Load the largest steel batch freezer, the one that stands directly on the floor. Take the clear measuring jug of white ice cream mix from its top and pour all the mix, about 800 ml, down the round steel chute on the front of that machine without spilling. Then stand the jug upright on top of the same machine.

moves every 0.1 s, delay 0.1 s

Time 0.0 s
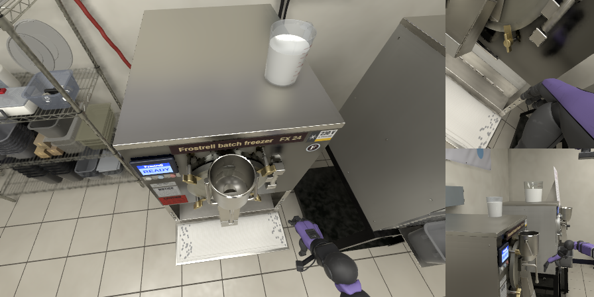C556 R567701283500600500487500599093t515490622i521603619m504605623r487605619l472601598e529646199 E493556

hold
R502498501
R505495503501501499500
R510488506502502498500
R515482509502502498500
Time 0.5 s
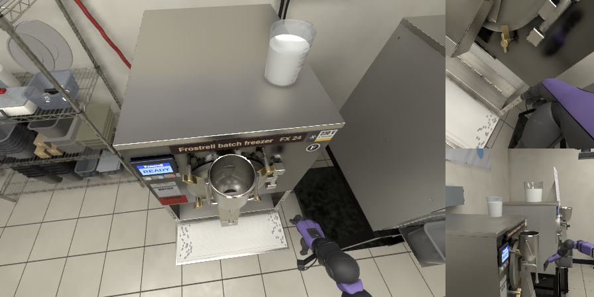C556 R569698284501600501489499599093t515490622i521603619m504605623r487605619l472601598e530645200 E493556

R522474513503503497500
R526468515504504497500
R527465515504505496500
R529462516505505496500
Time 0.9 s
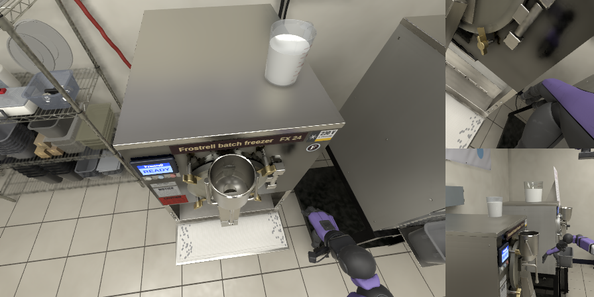C556 R579687290505600505493495600093t515490622i521603619m504605623r487605619l472601598e534643203 E493556

R528462515505505496500
R529460514505505496500
R527460513505505497500
R527459513506505497500
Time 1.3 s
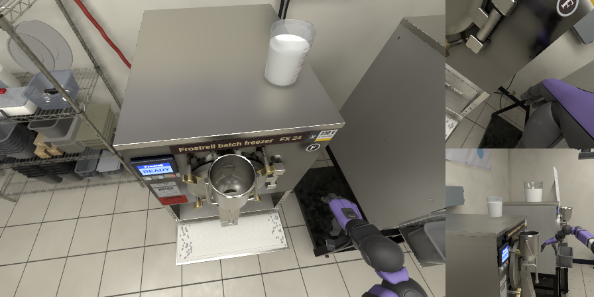C556 R591670296512599512500488599093t515490622i521603619m504605623r487605619l472601598e542639207 E493556

R526458512506505497500
R525458511506506497500
R524459510505506497500
R521463509505505497500
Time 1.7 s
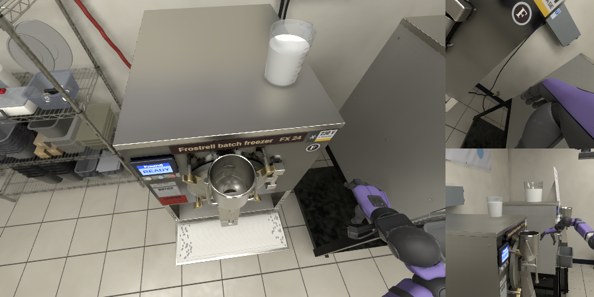C556 R604650302518596520509478597093t515490622i521603619m504605623r487605619l472601598e552632213 E493556

R517468507505503498500
R513475505504503499500
R510481503503502499500
R505488502502501499500
